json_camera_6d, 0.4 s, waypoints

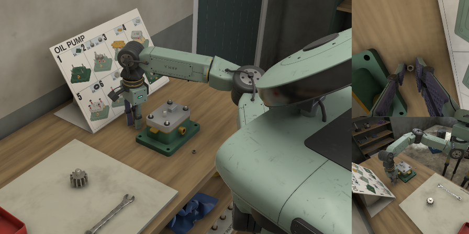R -134 16 1423, -1 82 58, -55 -48 68, 22. Base. Camera 848, 1 -82 -57
{"arm": {"position": [-0.134, 0.016, 1.423], "rotation": [-0.835, 0.312, -0.454, -0.551, -0.484, 0.680], "gripper": 0.022}, "base": [0.000, 0.000, 0.000]}

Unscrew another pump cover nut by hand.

{"arm": {"position": [-0.127, -0.055, 1.374], "rotation": [-0.991, 0.070, -0.114, -0.133, -0.571, 0.810], "gripper": 0.018}, "base": [0.000, 0.000, 0.000]}
